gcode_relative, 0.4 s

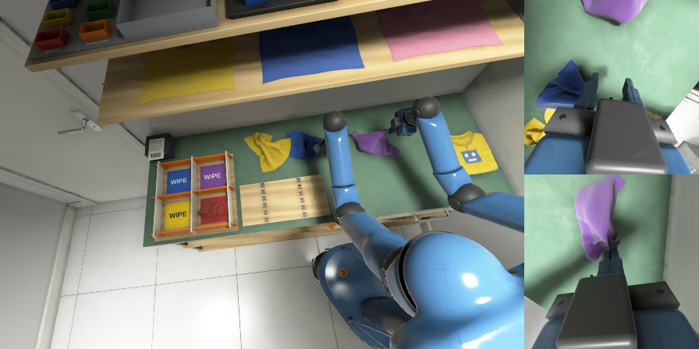R 608 -58 140, 26 1 -97, 96 -9 26, 3. L 577 170 129, 7 -26 -96, -97 -26 0, 45. Base. Camera 112 444 1044, 39 6 -92, -11 -99 -11

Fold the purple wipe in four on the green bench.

T1 G91 G1 X-34.3 Y7.2 Z0.1 A-0.3 B-2.5 C0.0 S0.0
T2 G91 G1 X0.2 Y-2.4 Z-0.4 A-0.5 B0.1 C1.8 S55.6
